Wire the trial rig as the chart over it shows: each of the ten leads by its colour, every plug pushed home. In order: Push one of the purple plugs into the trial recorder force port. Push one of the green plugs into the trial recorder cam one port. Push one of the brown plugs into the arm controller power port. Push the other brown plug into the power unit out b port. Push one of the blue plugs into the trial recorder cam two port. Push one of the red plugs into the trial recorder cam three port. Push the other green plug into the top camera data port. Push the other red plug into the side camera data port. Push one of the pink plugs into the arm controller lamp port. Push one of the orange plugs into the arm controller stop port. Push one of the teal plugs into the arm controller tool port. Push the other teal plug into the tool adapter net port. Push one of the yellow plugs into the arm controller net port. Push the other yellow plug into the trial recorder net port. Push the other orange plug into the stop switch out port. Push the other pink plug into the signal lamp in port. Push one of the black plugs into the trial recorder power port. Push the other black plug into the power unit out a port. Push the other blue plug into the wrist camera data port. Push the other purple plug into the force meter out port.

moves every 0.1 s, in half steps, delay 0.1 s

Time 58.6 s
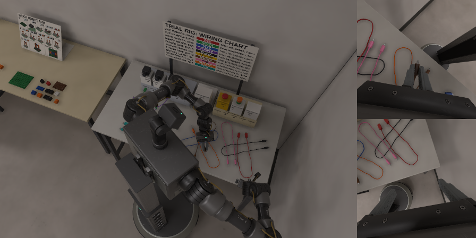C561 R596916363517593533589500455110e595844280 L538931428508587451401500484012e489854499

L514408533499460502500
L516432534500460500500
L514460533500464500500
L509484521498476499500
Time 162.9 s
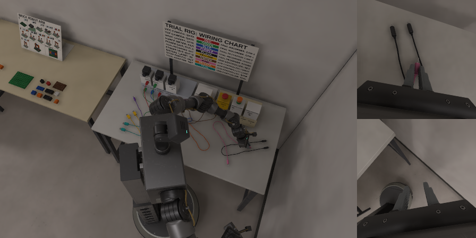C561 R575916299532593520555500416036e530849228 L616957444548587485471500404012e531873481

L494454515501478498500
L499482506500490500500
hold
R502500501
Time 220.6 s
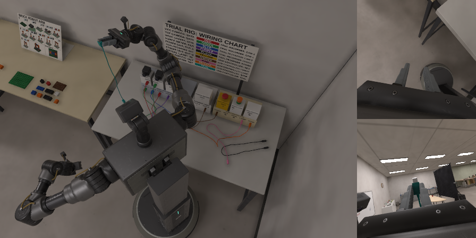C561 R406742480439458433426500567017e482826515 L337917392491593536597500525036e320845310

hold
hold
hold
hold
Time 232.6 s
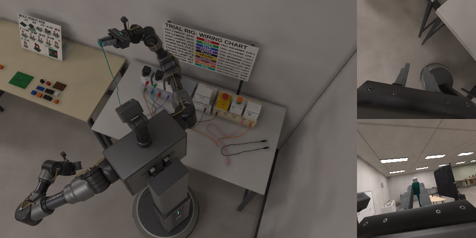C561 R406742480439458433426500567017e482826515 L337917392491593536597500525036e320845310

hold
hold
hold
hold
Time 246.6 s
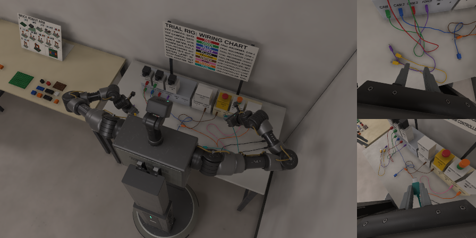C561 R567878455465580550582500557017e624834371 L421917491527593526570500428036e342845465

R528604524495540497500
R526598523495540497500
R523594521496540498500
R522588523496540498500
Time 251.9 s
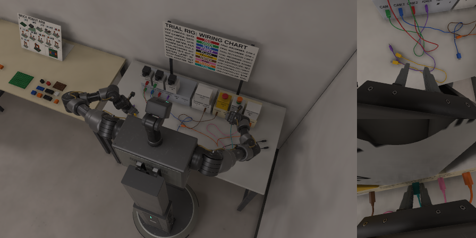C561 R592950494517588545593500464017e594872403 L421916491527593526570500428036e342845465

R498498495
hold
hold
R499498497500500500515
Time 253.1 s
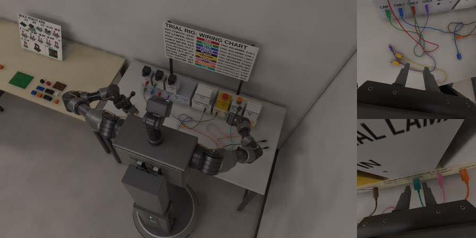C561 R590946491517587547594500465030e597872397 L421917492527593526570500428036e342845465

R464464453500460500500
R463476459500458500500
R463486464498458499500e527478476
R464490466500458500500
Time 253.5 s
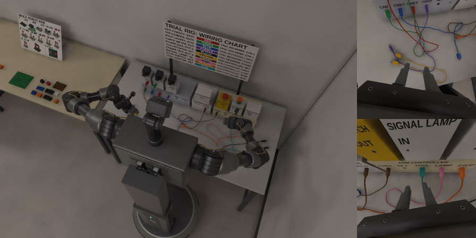C561 R583939482505586550599500489030e604869388 L421917491527593526570500428036e342845465

R464494466499458502500
R464498466499458502503
R464498466500458500500
R464500466500458500500
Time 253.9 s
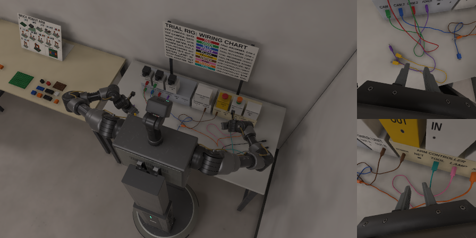C561 R576937475491586549598500519030e608866384 L421917491527593526570500428036e342845465

R465500467500460500500
R465500467499460502500
R464500466499458502500
R466500466500458500500
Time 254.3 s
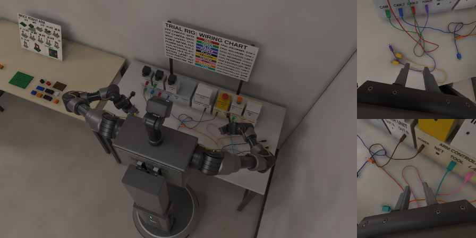C561 R567937467475587543587500550033e610864382 L421917491527593526570500428036e342845465

R466500466500458500500
R465500465500460500500
R464500466500460500500
R466500466499460502500
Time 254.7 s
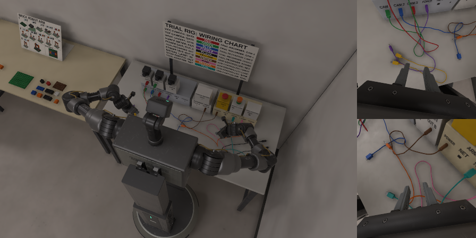C561 R560937460464587535568499573033e610862382 L421917491527593526570500428036e342845465

R466502466499458502500
R466504466500458500500
R467504464500460500500
R469506465498460499500
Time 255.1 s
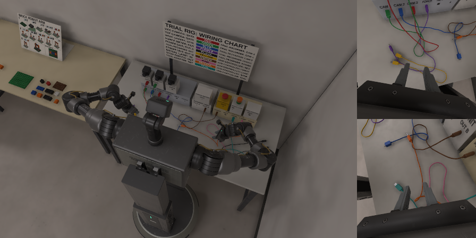C561 R554938454456586524547500588033e610862384 L421917491527593526570500428036e342845465

R471510466498460499500
R468518467500458500500
R469530465500458500500
R471540466500458500500e481510531
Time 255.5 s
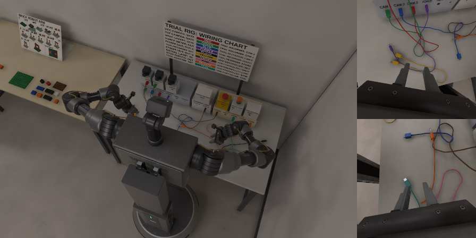C561 R546940446451587508516500599033e608863390 L421917491527593526570500428036e342845465

R473546470500460500500
R474546472500462500500
R477542476498470499500
R484532484500480500500
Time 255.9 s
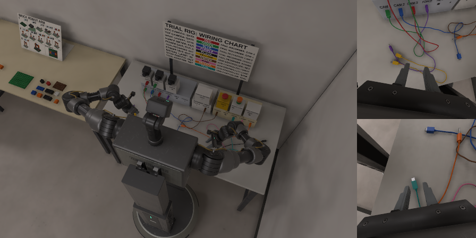C561 R541950440450587494488500599033e602866396 L421917491527593526570500428036e342845465

R491518491
hold
hold
hold
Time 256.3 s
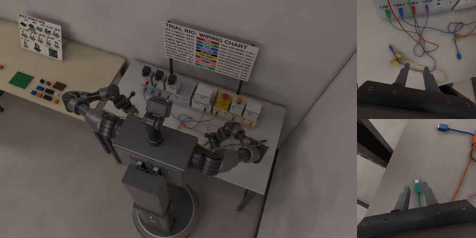C561 R539953438451587491482500598033e601868397 L421917491527593526570500428036e342845465

hold
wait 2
R498524499500504500500
R498548499500510500500
R499550497
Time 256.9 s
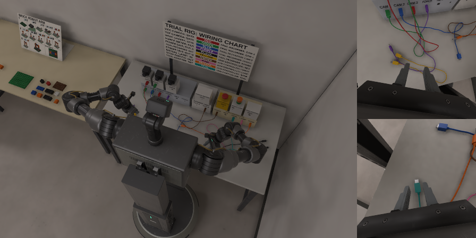C561 R539956438451587492484500599033e600870396 L421917491527593526570500428036e342845465

R502536501500506500500
R502522501
R500512500
R498504499
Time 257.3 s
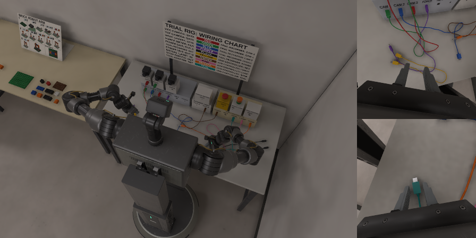C561 R539963438450586494488500599033e598872396 L421917491527593526570500428036e342845465

hold
hold
R500500500500500500467
hold
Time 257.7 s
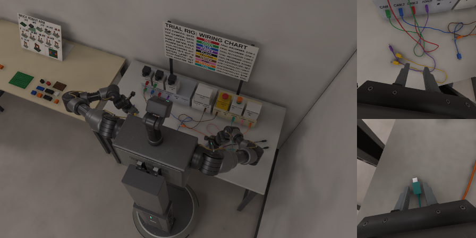C561 R539964438450586494488500599031e598873395 L421917491527593526570500428036e342845465

hold
hold
hold
hold
R504488502500504500500
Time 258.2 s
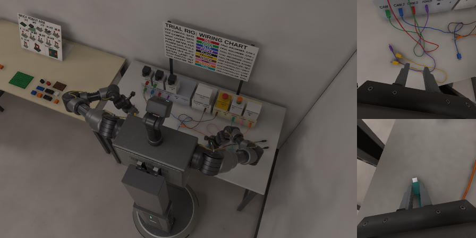C561 R539964438450586494488500599017e598873396 L421917491527593526570500428036e342845465

R511466506500510500500
R521440511500520500500
R532418517500530500500
R538404523500538500500
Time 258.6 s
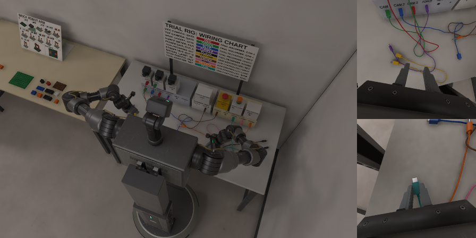C561 R542955440450587499498500600017e601870393 L421917491527593526570500428036e342845465

R541398525500540500500
R544396528499540502500
R545398529499542502500
R547416530499542502500
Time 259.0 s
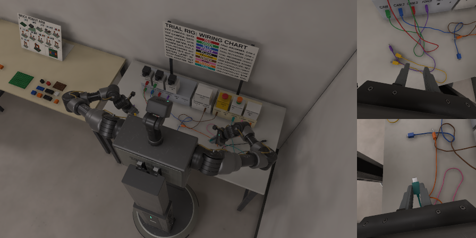C561 R552932446452587515530500595017e613858383 L421917491527593526570500428036e342845465

R548440529500540500500
R548464529500540500500e520472477
R550480530500542500500
R552490531500542500500
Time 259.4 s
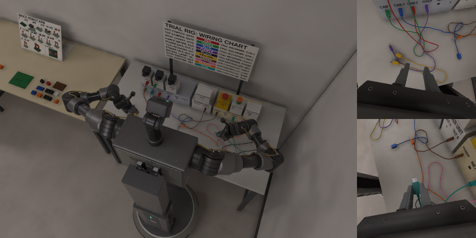C561 R561923451458587526553500585017e616853379 L421917491527593526570500428036e342845465

R553496529500542500500
R551500528500540500500
R551502528500540500500
R552502526501540498500
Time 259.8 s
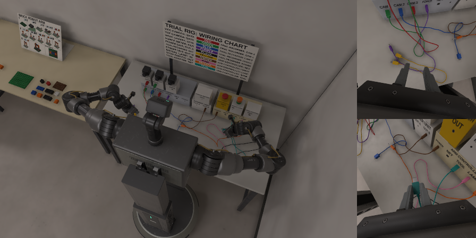C561 R571922457467587537576501565017e618851376 L421917491527593526570500428036e342845465

R554502527501542498500
R552504526500542500500
R552506526500542500500
R552506526501540498500
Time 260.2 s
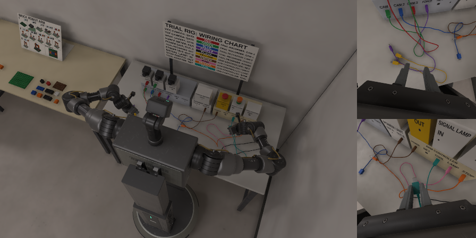C561 R582923462479587545591501541017e618852374 L421917491527593526570500428036e342845465

R552504526501540498500
R552504526500540500500
R552504526500542500500
R550504525501542498500
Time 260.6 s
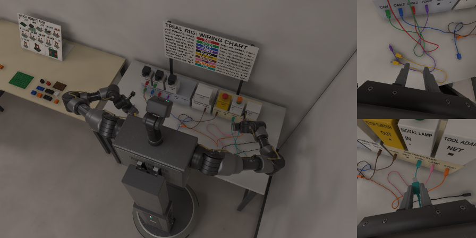C561 R594924468495587550600501509017e617854376 L421917491527593526570500428036e342845465

R550504525501542498500
R548504524500540500500
R547504526500542500500
R546504525500538500500e493502530
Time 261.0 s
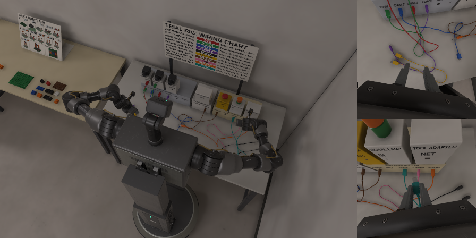C561 R603925473508587549599501483017e615855378 L421917491527593526570500428036e342845465

R541504525501532498500
R532502524499522497500
R521500525
R512500520500502500500
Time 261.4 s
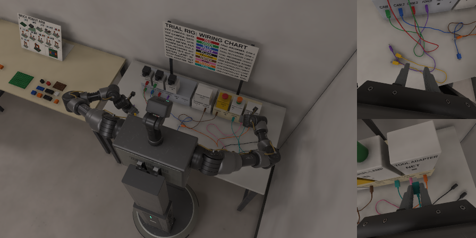C561 R611926479518587546593500464017e613856386 L421917491527593526570500428036e342845465

hold
hold
hold
hold
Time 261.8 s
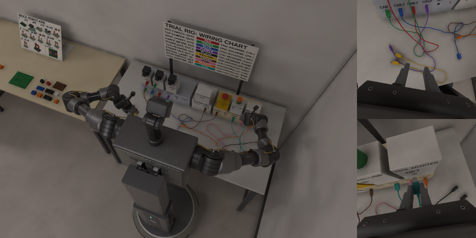C561 R612926480518587547593500464017e613856387 L421917491527593526570500428036e342845465

hold
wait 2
R503498506
R507498513
R509498516
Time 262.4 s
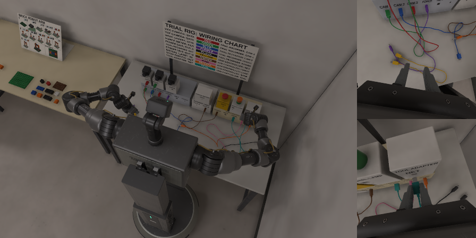C561 R612925481518587547593500464017e613856387 L421917491527593526570500428036e342845465

R506500515
R506500515
R506500515
R507500517
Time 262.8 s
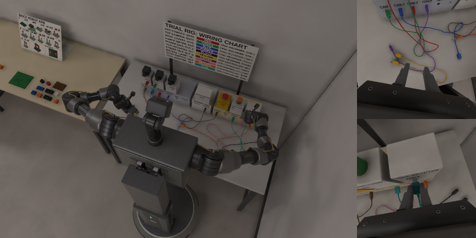C561 R614925484518587547593500464017e612856390 L421917491527593526570500428036e342845465

R507500520
R508500523
R509500525
R507500520
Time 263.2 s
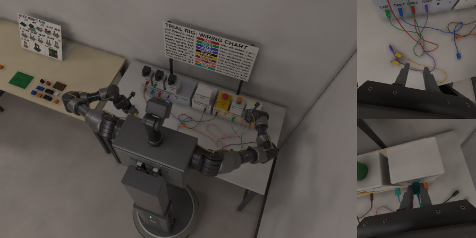C561 R614925485518587546593500464017e611856392 L421916491527593526570500428036e342845465

hold
hold
hold
R504500509
R500500500505502498514
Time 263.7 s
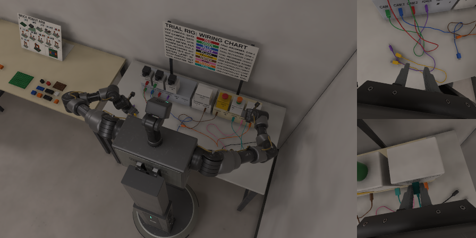C561 R614925485518588545593500464017e611856393 L421916491527593526570500428036e342845465

R498500499503500499509
R498500499503500499500
R499500497
R501500494
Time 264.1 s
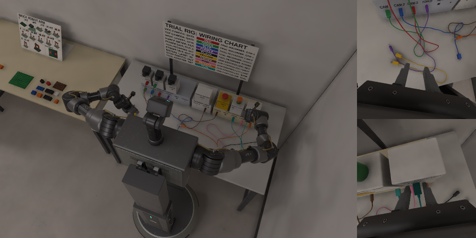C561 R614925486518587546593500464026e611856392 L421917492527593526570500428036e342845465

hold
L502500501
hold
R499500502500500500474
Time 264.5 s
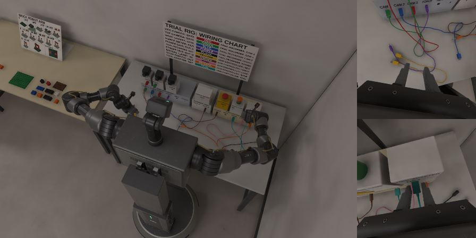C561 R614925485518586547593500463026e611856391 L421917491527593526570500428036e342845465

L498500499
hold
hold
hold
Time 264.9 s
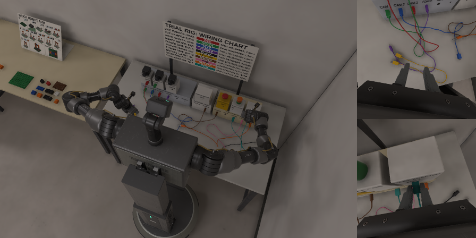C561 R614925485518586547593500463018e611856391 L421917491527593526570500428036e342845465

hold
R499500502
R502500505
R505500512
R507500517
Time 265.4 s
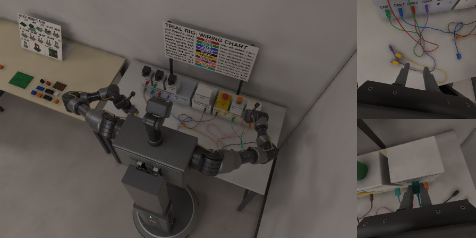C561 R614925485518587546593500464017e611856392 L421916491527593526570500428036e342845465

R509500521
R509500521
R509500521
hold
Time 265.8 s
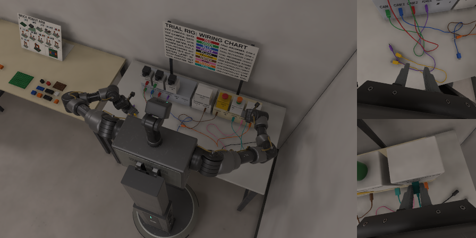C561 R614925485518587545593500464017e611856393 L421916491527593526570500428036e342845465

hold
R504500509
R499500497
R497500496
R497500496
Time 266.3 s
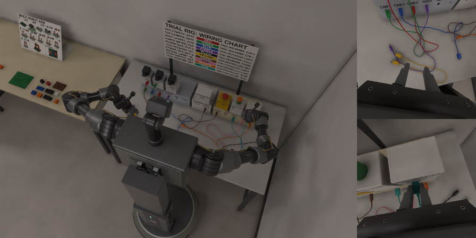C561 R614925485519587546593500463017e611856391 L421917492527593526570500428036e342845465

hold
R499500497
L502500501
hold
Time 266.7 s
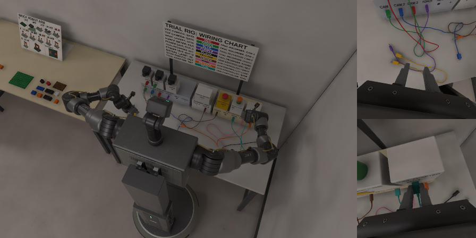C561 R614925485519586547593500463017e611857391 L421917491527593526570500428036e342845465

hold
R498498495500500500514
R498498495500500500513 L499498497
hold
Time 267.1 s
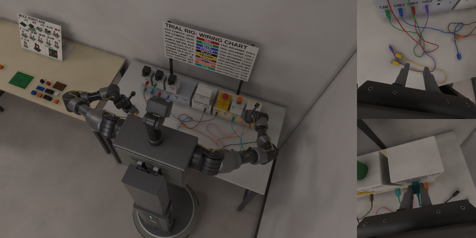C561 R614925485518586547593500463017e611857390 L421917492527593526570500428036e342845465

R498498499
L498500499
hold
R495500493
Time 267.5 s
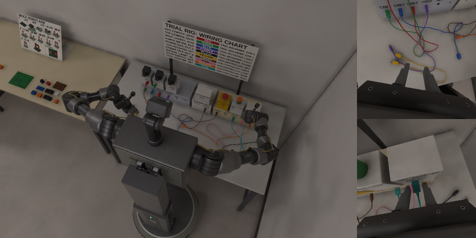C561 R614925484518586547593500463030e611857390 L421917491527593526570500428036e342845465

R487498477
R474496461501498498500
R455496453505494498500
R435496456507492499503e511502456
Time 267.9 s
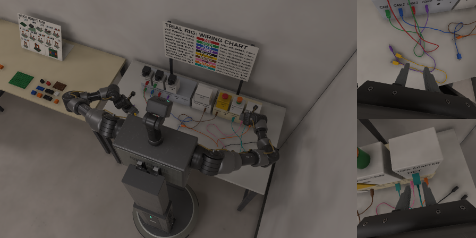C561 R609925478518585549594500465030e613857384 L421917491527593526570500428036e342845465

R417496459508492498500
R402496467508492498500
R393496471508492498500
R390494481508492498500
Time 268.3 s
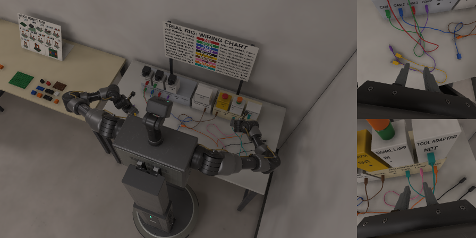C561 R592924471517583554595500470033e613859379 L421917491527593526570500428036e342845465

R393494492508492498500
R397496505507492499500e469534531
R400496516507492499500e465534540
R406494526508492498500e461534542
